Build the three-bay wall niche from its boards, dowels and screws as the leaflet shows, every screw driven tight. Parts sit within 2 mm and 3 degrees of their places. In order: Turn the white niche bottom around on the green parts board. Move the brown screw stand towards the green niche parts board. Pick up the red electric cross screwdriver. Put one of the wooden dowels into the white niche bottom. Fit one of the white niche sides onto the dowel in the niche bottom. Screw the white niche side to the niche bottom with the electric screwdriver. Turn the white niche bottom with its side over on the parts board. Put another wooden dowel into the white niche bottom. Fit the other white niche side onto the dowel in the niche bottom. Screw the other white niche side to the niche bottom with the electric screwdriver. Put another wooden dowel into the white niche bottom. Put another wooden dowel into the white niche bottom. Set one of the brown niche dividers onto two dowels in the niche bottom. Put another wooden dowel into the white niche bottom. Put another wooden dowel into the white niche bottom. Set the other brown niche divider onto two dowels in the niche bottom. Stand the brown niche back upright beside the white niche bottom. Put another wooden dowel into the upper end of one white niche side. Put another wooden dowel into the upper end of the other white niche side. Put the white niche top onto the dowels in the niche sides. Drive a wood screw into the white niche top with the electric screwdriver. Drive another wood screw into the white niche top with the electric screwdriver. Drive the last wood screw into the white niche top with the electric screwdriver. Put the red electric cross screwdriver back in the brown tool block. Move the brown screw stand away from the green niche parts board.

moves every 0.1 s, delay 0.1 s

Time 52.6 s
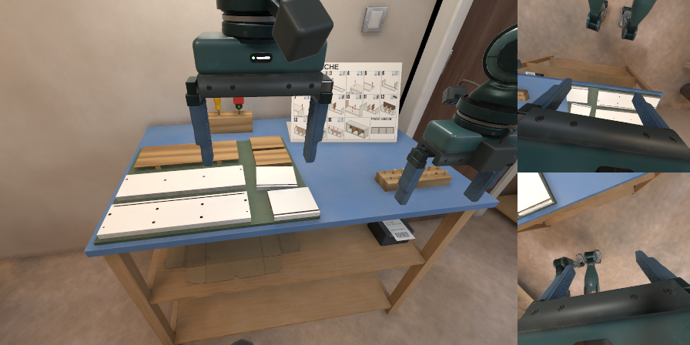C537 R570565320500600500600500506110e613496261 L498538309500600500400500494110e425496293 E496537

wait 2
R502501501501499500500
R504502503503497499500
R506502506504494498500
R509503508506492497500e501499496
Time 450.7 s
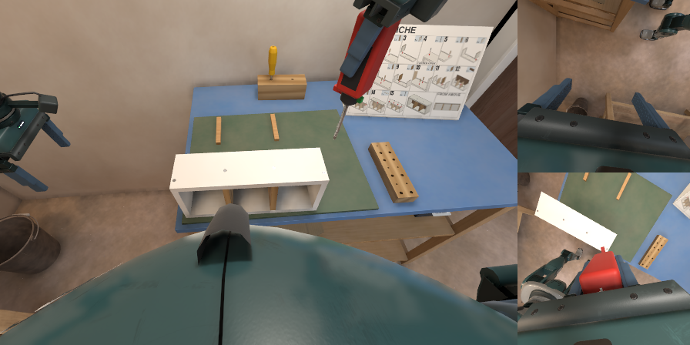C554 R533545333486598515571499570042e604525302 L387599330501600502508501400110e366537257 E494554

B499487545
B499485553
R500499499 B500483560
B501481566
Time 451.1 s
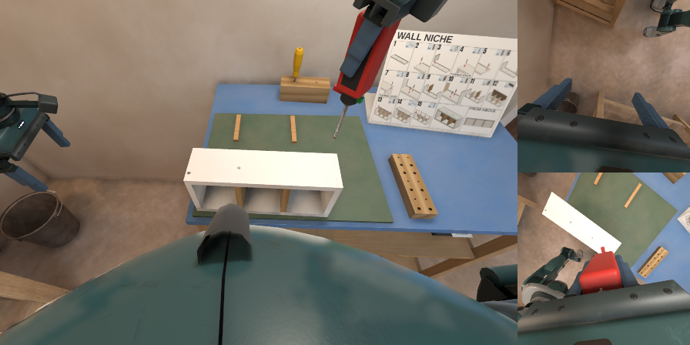C554 R533545333486598515571499570042e604525302 L387599330501600502508502400110e366537257 E494554

B500479571
B500478576
B500478579
B501477580
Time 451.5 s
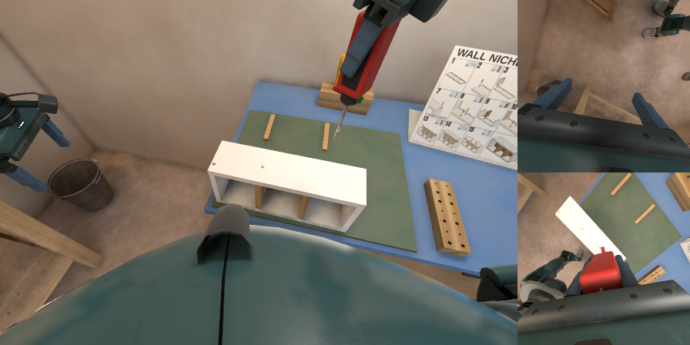C554 R533545333486598515571499570042e603525306 L387599330501600502508502400110e366537253 E494554

B501477581
B500476582
B500477580
B500478577
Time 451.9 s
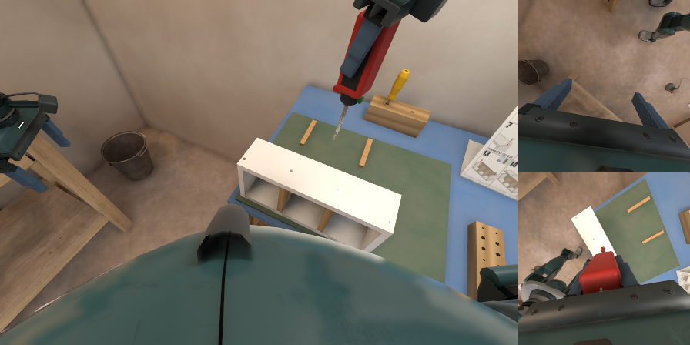C554 R533545333486598515571499570042e604525302 L387599330501600502508502400110e366537256 E494554

B501479575
B500480570
B500482565
B500484558
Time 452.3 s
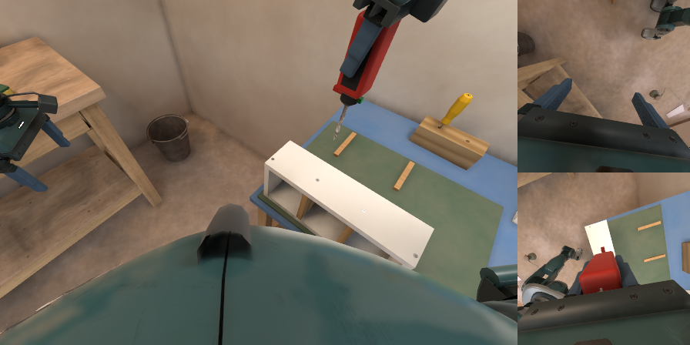C554 R533545333486598515571499570042e604525302 L387599330502600502508502400110e366537256 E494554

B500486550
B500487542
B500490534
B500493525
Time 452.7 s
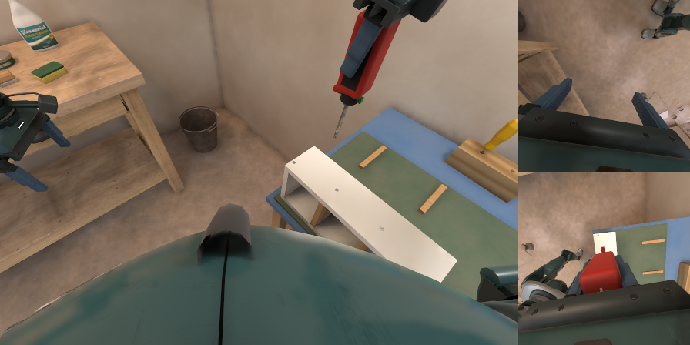C554 R533545333486598515571499570042e604525302 L387599330502600502508502400110e366537256 E494554

B499496516
hold
hold
hold
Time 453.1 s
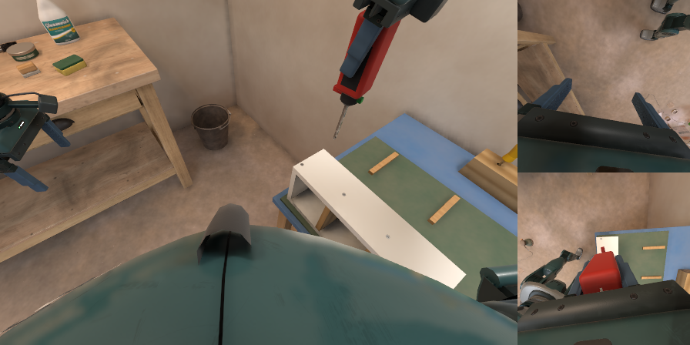C554 R533545333486598515571499570042e604525302 L387599330502600502508502400110e366537257 E494554

hold
hold
hold
R500501500 L500502500
R500508500e500508500 L500509500e500509500
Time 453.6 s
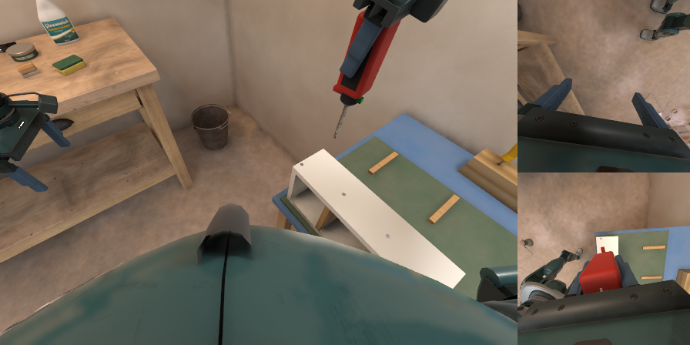C554 R533545333486598515571499570042e604525302 L387599330501600502508502400110e366537257 E494554

R500516500e500517500 L500517500e500517500
R500522500e500522500 L500523500e500522500
R500525500e501523500 L500526500e500524501
R500521499e500520500 L500522500e500520500
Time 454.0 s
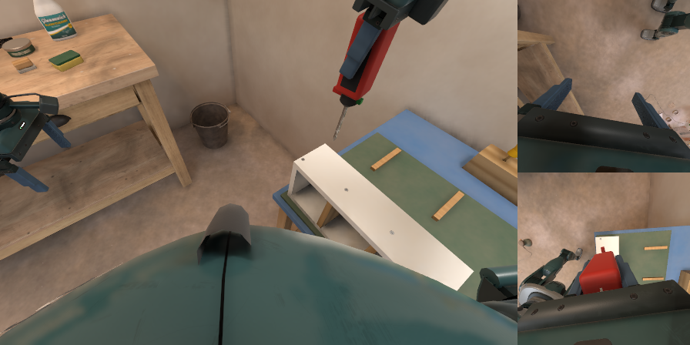C554 R533546333486598515571499570042e604526302 L387600330501600502508501400110e366537257 E494554

R500518499e500519500 L500519500e500518500
R500517499e499518500 L500518500e500519499
R500513500e498517501 L500514499e500519499
hold
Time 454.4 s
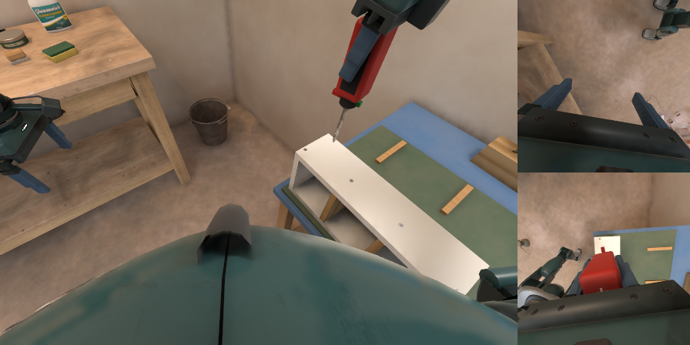C554 R533547333486598515571499570042e604526302 L387600330501600502508502400110e366538257 E494554

hold
L500500500
hold
R500500500
